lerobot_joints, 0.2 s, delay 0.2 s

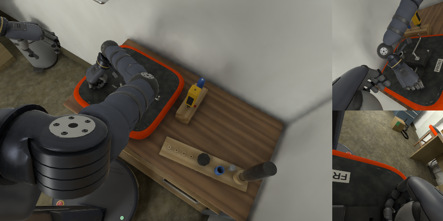R joints 51 10 -79 53 93 -69 -96, 474 -5 61, 3 -4 -100, -61 79 -5, 0, tips 17 39 106, 19 51 107, 6 44 68, -10 41 61, -22 40 55. L joints 21 39 -23 125 60 -77 -11, 441 132 300, 6 -9 -99, -54 84 -10, 61, tips 15 -9 125, 21 -85 126, 4 -85 125, -12 -86 122, -27 -88 109. Torso joints 839. Base. Camera 22 -361 902, 43 3 -90, 19 -98 6
{"right_j1.pos": 51.4, "right_j2.pos": 10.1, "right_j3.pos": -79.4, "right_j4.pos": 53.1, "right_j5.pos": 93.4, "right_j6.pos": -69.5, "right_j7.pos": -95.7, "right_grip.pos": 0, "right_thumb_x.pos": 17.3, "right_thumb_y.pos": 39.2, "right_thumb_z.pos": 106.1, "right_index_x.pos": 19.2, "right_index_y.pos": 51.1, "right_index_z.pos": 107.5, "right_middle_x.pos": 6.3, "right_middle_y.pos": 43.6, "right_middle_z.pos": 68.3, "right_ring_x.pos": -9.6, "right_ring_y.pos": 41.2, "right_ring_z.pos": 61.0, "right_little_x.pos": -21.7, "right_little_y.pos": 40.3, "right_little_z.pos": 55.3, "left_j1.pos": 20.6, "left_j2.pos": 39.2, "left_j3.pos": -23.3, "left_j4.pos": 125.2, "left_j5.pos": 60.1, "left_j6.pos": -77.2, "left_j7.pos": -11.1, "left_grip.pos": 64, "left_thumb_x.pos": 14.6, "left_thumb_y.pos": -8.9, "left_thumb_z.pos": 124.7, "left_index_x.pos": 21.0, "left_index_y.pos": -85.0, "left_index_z.pos": 125.7, "left_middle_x.pos": 4.1, "left_middle_y.pos": -85.2, "left_middle_z.pos": 125.3, "left_ring_x.pos": -12.4, "left_ring_y.pos": -86.0, "left_ring_z.pos": 121.6, "left_little_x.pos": -27.2, "left_little_y.pos": -87.8, "left_little_z.pos": 109.4, "t1.pos": 838.6, "forward.pos": 0.0, "left.pos": 0.0, "turn_left.pos": 0.0}

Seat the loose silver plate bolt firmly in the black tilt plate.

{"right_j1.pos": 50.1, "right_j2.pos": 14.4, "right_j3.pos": -79.9, "right_j4.pos": 60.5, "right_j5.pos": 91.6, "right_j6.pos": -59.5, "right_j7.pos": -80.1, "right_grip.pos": 0, "right_thumb_x.pos": 18.3, "right_thumb_y.pos": 43.3, "right_thumb_z.pos": 104.0, "right_index_x.pos": 20.3, "right_index_y.pos": 49.1, "right_index_z.pos": 105.3, "right_middle_x.pos": 6.2, "right_middle_y.pos": 44.6, "right_middle_z.pos": 66.3, "right_ring_x.pos": -9.6, "right_ring_y.pos": 42.2, "right_ring_z.pos": 59.0, "right_little_x.pos": -20.7, "right_little_y.pos": 40.3, "right_little_z.pos": 53.3, "left_j1.pos": 20.6, "left_j2.pos": 39.2, "left_j3.pos": -23.3, "left_j4.pos": 125.3, "left_j5.pos": 60.1, "left_j6.pos": -77.3, "left_j7.pos": -11.1, "left_grip.pos": 64, "left_thumb_x.pos": 14.7, "left_thumb_y.pos": -8.6, "left_thumb_z.pos": 124.7, "left_index_x.pos": 20.9, "left_index_y.pos": -85.7, "left_index_z.pos": 125.7, "left_middle_x.pos": 4.1, "left_middle_y.pos": -85.1, "left_middle_z.pos": 125.3, "left_ring_x.pos": -12.4, "left_ring_y.pos": -85.8, "left_ring_z.pos": 121.6, "left_little_x.pos": -27.2, "left_little_y.pos": -87.6, "left_little_z.pos": 109.4, "t1.pos": 838.3, "forward.pos": 0.0, "left.pos": 0.0, "turn_left.pos": 0.0}
